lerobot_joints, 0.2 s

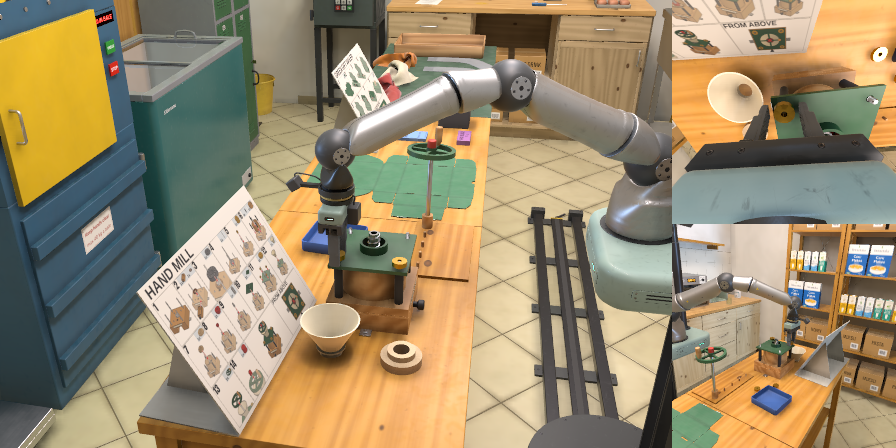R joints -21 56 12 54 -10 71 33, 657 300 162, 0 0 -100, -3 -100 0, 42. Torso joints 576. Base. Camera 382 1473 851, 20 -87 -46, -98 -22 -2
{"j1.pos": -20.7, "j2.pos": 55.9, "j3.pos": 11.8, "j4.pos": 54.2, "j5.pos": -10.5, "j6.pos": 70.7, "j7.pos": 32.7, "grip.pos": 38, "t1.pos": 576.1, "forward.pos": 0.0, "left.pos": 0.0, "turn_left.pos": 0.0}

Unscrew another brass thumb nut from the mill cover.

{"j1.pos": -22.5, "j2.pos": 55.6, "j3.pos": 7.8, "j4.pos": 54.0, "j5.pos": -6.9, "j6.pos": 70.7, "j7.pos": 60.5, "grip.pos": 38, "t1.pos": 574.5, "forward.pos": 0.0, "left.pos": 0.0, "turn_left.pos": 0.0}
